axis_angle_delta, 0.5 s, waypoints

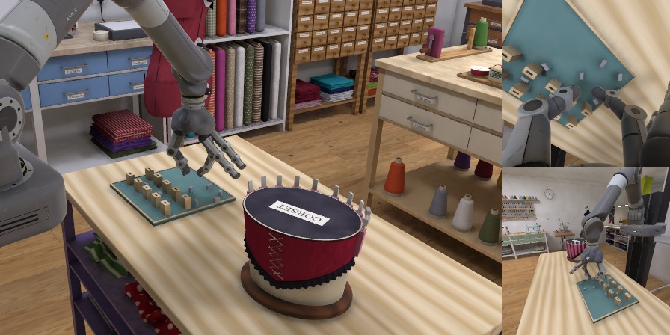R 646 212 865, 0 -1 -100, 56 -83 0, 18, tips 0 -22 176, 30 125 157, 0 19 178, -30 124 158. Base. Camera -201 -898 1520, 63 65 -42, 73 -68 4

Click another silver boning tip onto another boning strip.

position: -0.1 1.2 -1.5; rotation: 0.50 -0.84 -0.20 0.4; gripper: 1.8; thumb: 0.0 0.0 0.0; index: 0.0 0.0 0.0; middle: 0.0 0.0 0.0; ring: 0.0 0.0 0.0
base: 0.0 0.0 0.0
